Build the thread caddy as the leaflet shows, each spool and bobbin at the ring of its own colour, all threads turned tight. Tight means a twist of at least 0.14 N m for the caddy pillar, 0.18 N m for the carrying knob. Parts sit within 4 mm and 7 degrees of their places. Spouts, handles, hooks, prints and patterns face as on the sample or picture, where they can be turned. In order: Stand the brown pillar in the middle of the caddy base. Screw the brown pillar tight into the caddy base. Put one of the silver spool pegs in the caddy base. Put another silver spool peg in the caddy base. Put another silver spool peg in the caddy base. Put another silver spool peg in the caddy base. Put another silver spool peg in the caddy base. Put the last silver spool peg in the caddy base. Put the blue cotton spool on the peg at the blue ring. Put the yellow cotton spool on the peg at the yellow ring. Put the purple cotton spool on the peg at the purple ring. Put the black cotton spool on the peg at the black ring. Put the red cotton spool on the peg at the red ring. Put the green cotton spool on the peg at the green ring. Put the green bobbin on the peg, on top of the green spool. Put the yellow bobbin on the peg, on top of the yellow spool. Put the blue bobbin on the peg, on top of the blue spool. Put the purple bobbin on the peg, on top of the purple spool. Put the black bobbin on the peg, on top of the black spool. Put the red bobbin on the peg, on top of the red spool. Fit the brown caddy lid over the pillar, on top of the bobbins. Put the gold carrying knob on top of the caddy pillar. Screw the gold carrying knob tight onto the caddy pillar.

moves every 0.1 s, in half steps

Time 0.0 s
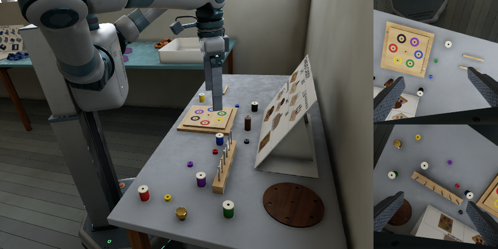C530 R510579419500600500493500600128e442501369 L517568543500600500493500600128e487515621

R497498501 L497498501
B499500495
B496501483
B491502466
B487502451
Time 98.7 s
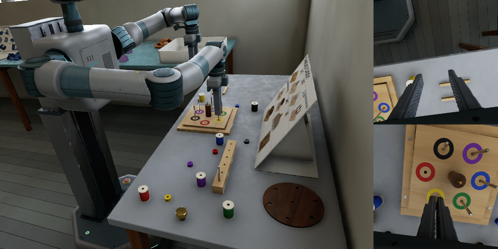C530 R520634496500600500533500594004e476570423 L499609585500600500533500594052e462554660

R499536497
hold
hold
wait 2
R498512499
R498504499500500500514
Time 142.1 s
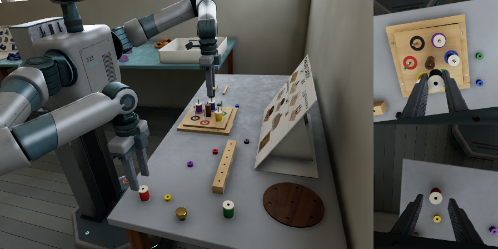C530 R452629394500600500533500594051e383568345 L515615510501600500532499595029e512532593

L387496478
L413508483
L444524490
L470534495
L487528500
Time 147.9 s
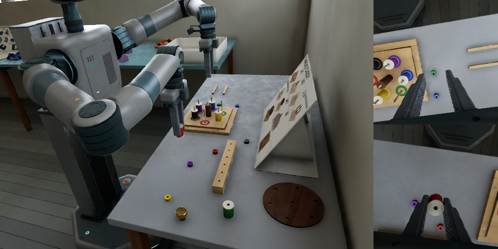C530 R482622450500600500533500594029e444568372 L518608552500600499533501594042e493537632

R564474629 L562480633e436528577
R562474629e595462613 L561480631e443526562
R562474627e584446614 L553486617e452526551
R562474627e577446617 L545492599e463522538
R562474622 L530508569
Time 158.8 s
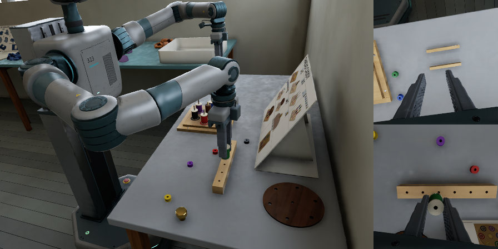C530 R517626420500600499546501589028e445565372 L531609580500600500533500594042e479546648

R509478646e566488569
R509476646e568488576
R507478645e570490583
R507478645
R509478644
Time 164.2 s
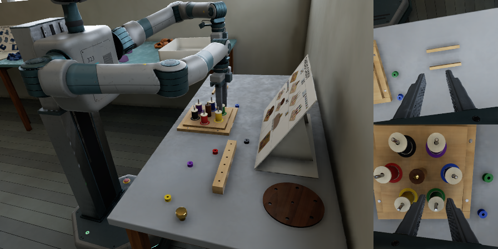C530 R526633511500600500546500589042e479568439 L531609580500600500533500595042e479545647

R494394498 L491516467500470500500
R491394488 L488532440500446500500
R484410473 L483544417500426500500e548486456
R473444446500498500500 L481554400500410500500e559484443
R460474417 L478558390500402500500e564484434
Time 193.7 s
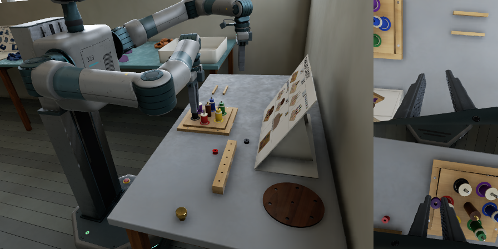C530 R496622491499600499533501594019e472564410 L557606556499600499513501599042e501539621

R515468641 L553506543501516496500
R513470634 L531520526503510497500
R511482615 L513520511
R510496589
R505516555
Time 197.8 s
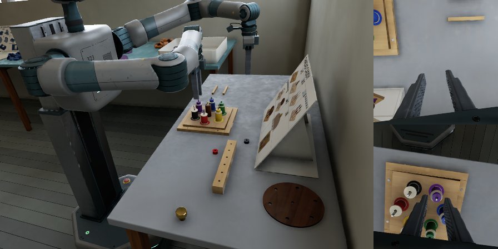C530 R500620519500600500533500594032e479562437 L562611550500600500522500598042e505540615

R485436441 L469526363
R478458407 L468526359500506500500
R473470386500500500510 L469526357
R469478369 L469526357498506499500
R467480362e455476371 L468526359e535510391
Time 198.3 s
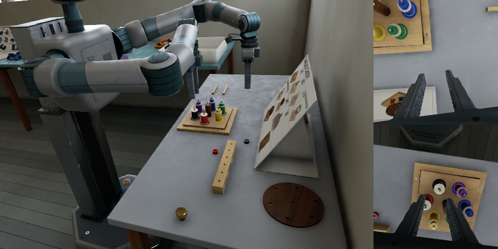C530 R495612499501600500533499594042e476558420 L556617522500600501525499597042e513540597

R467482362e447460370 L468526359498506499500e530510388
R467480362499500502500e438462371 L468528359e527510380
R467482362 L468528359500506500500e522514376
R467480362 L468526359e516518374
R468480361 L468526359500506500500e511520370
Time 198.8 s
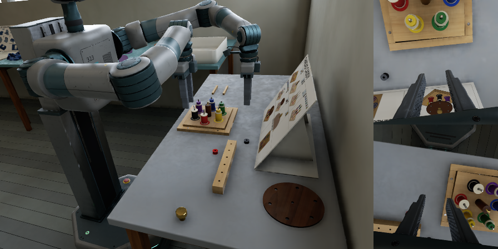C530 R489608472501600501533499594042e463552394 L550623493500600501528499596042e518542574

R467480362 L468526359498506499500e505522368
R467480362 L468526359498506499500
R469482368 L470528361498506499500
R473488382 L472528373
R476496402 L476530391498504499500
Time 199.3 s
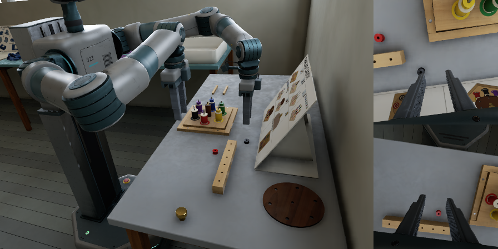C530 R483605445500600501533499594042e445552373 L544629465500600501532500595042e517547547

R483512434 L482534426
R490522462 L489536455
R495522485 L496528482
L498516495
hold
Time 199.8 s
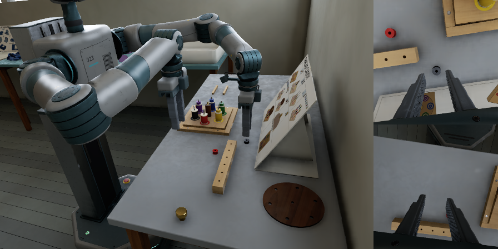C530 R482609438500600501533500594042e438555367 L543635457500600500533500594042e515551537

hold
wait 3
L499498504
R500498506 L500498506
R502498507
hold
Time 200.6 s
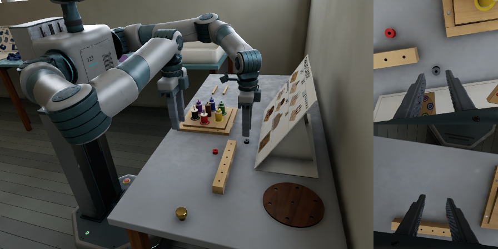C530 R482609438500600500533500594042e438555367 L543635458500600500533500594042e516552538

hold
hold
hold
L497514503
L497530503
L497548503
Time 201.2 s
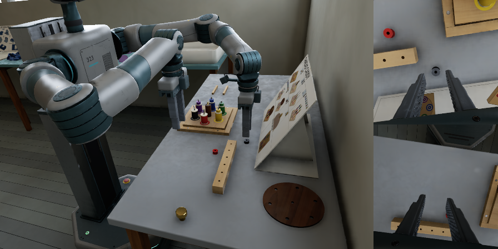C530 R482609439500600500533500594042e439555367 L543636458500600500533500594042e516553538

L497554501
L497548501
L499536502
L499522504
hold
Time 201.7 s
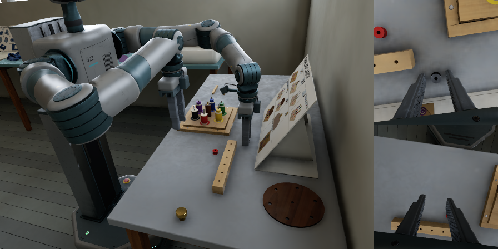C530 R482609439500600500533500594042e439555367 L542646458500600500533500594042e516558537

hold
L497498501500500500474
hold
hold
hold
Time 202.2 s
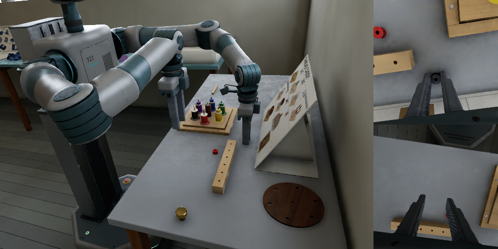C530 R482609439500600500533500594042e439555367 L542646458500600500533500594019e516558537

hold
L499498504500500500495
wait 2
R509492499 L499476502
R524486494 L497454503
R541478487 L487424512
R553476483e513486511 L473410526e504440531
R553482483 L450416550
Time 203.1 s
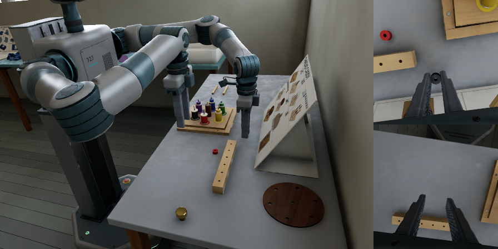C530 R487606437500600501533500594042e440554368 L541637459500600500533500595019e516552540

R543494486 L427428571
R526510492 L408448590
R514520497 L397458601
R504518501 L393464606
L392464605e494460598
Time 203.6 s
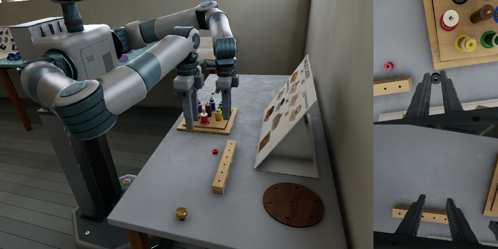C530 R493608434500600500533500594042e441555369 L525626476501600499533500594019e518541560

R499502502 L392466605
L392466605
L394468604
L398470599
L412480585e484480567
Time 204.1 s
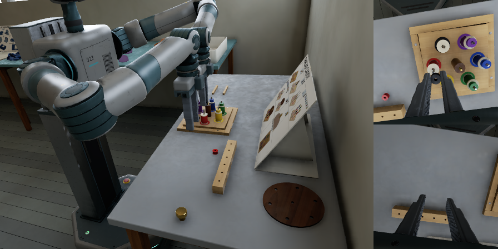C530 R493609435500600500533500594042e441555369 L504619496501600499533501594019e515534579

L430494568502500501500
L455514543
L475530523
L488528510
hold
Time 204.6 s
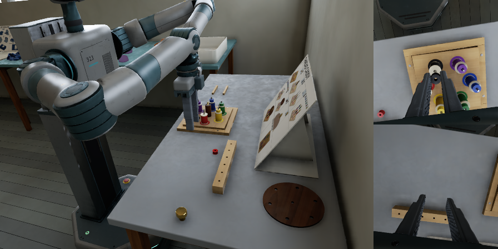C530 R493609435500600500533500594042e441555369 L495621505500600500533500594019e514534586

hold
hold
hold
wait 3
R498498499 L498498499
L499498497
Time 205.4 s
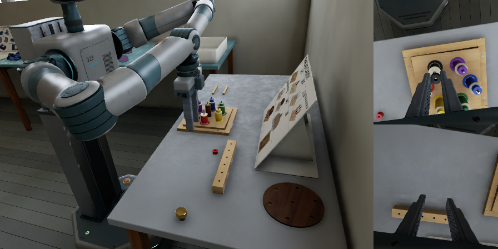C530 R493609435500600500533500594042e441555369 L495622506500600500533500594019e514535586

hold
hold
hold
hold
L499506502
L499512502
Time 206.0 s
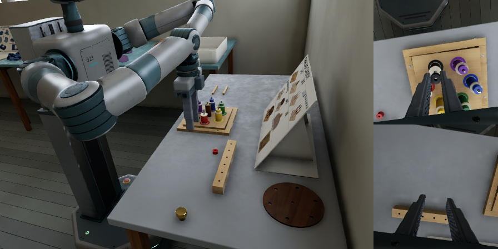C530 R493608434500600500533500594042e441555369 L495623505500600500533500594019e514535585

L499518502
L497518501
L497512501
L497506501
hold
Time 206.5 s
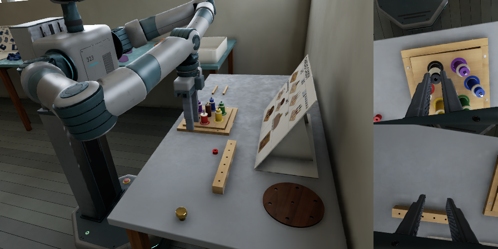C530 R493609434500600500533500594042e441555369 L495626505500600500533500594019e515537585

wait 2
L497508501
L498518499
L498524499
L498524499500500500513
hold
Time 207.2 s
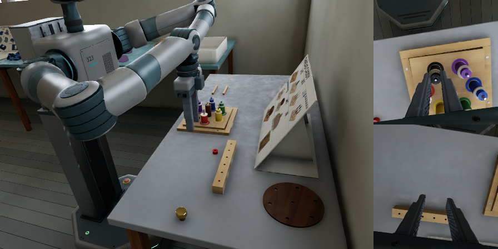C530 R493609434500600500533500594042e441555369 L495629505500600500533500594031e516539584

L497508501
hold
hold
hold
R506510506 L497478501e496480501
R517524512 L497454501e492468504
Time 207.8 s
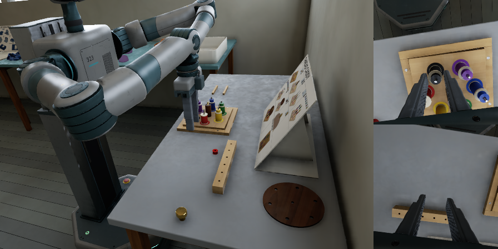C530 R494609434500600500533500594042e441555369 L495630505500600500533500594032e516540584

R534544523 L498426506e486452514
R548560532 L498412516
R560574539 L501422543
R567582544 L502440575
R563582542 L503460608
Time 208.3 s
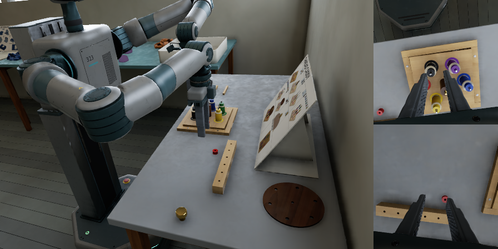C530 R502619439499600500533500594042e449562376 L495616509500600500533500594032e512531592

R553578536 L505470632500500500538e447506640
R535566526 L505476644e434514653
R519550513 L506478649e422522655
R507532505 L504478648e413532651
L506480649e404542648
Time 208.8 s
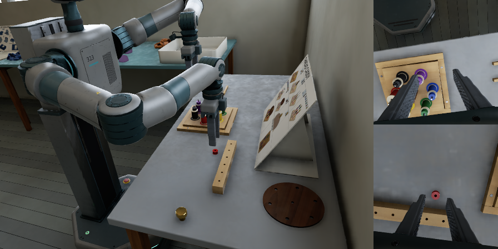C530 R511634445500600500533500594042e454569382 L497610538500600499533501594070e498534623

L506480649e397550637
L506480649e390554628
L506478649e386558616
L504480646
L503484631
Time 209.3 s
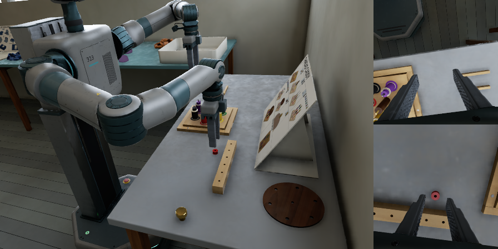C530 R511635445500600500533500594042e454570382 L499606568500600499533501594070e475545651

L504492612
L504508578
L502520548
L501520522
L499512508
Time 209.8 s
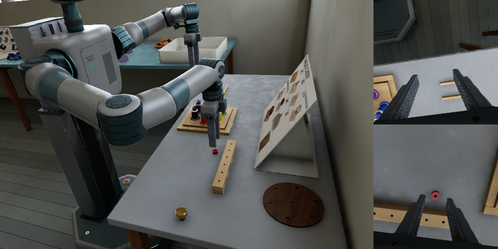C530 R511635445500600500533500594042e454570382 L500608584500600499533501594070e463554660

hold
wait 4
L497498497
hold
hold
hold
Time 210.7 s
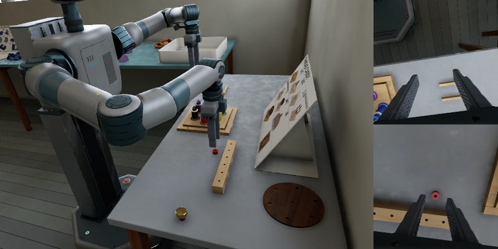C530 R511635445500600500533500594042e454570382 L500609584500600500533500594070e462554660

R498514499
R496530499
R496548499
R497552497
R499546497
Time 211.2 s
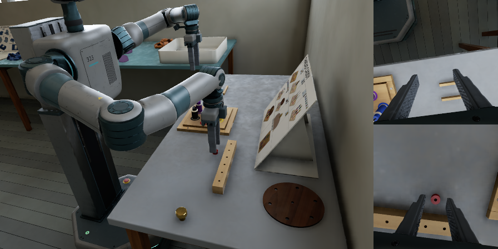C530 R511642445500600500533500594042e454573382 L500609584500600500533500594070e463554660

R498536499
R498522499
hold
hold
R498498499500500500474
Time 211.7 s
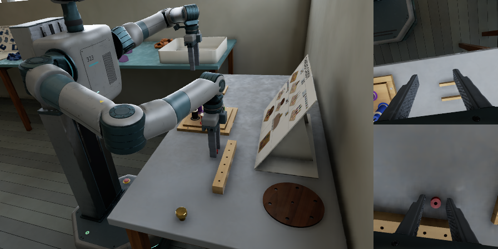C530 R511646445500600500533500594039e453576382 L500609584500600500533500594070e462554660

R498498499
hold
R498498499498500499495
hold
hold
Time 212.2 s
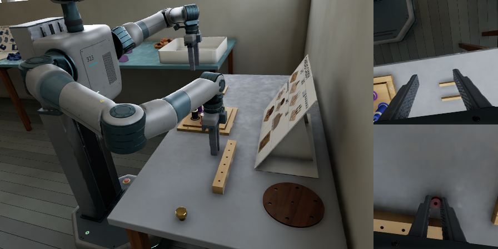C530 R511646445500600500533501594019e454576383 L500609584500600500533500594070e462554660

hold
hold
hold
R497498497
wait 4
R498480499
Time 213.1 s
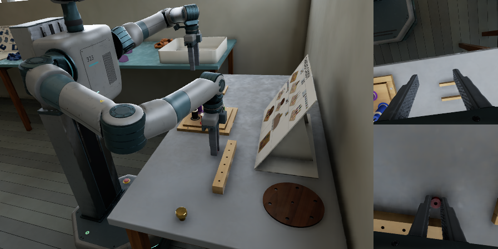C530 R511646445500600499533501594019e453576383 L500609584500600500533500594070e463554660

R497460501
R495436513
R494424530
R488426562502500501500
R484434590
